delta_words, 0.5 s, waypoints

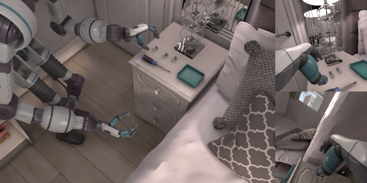R -75 1429 783, 86 -3 51, 51 12 -85, 69, tips 22 12 154, 34 99 155, 9 103 155. L 49 1207 1185, 56 83 -3, -59 37 -71, 68, tips 22 -13 153, 34 -99 155, 9 -103 154. Base. Camera 2018, -2 82 57, 100 3 0

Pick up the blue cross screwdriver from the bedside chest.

R right 30 down 20 away 80 tipaway 1 ccw 9 tipleft 1 close 14t500508500i500495500m500492500 L left 10 down 5 near 20 tipnear 1 ccw 3 tipleft 13 close 20t500489500i500508500m500511500 B500500500
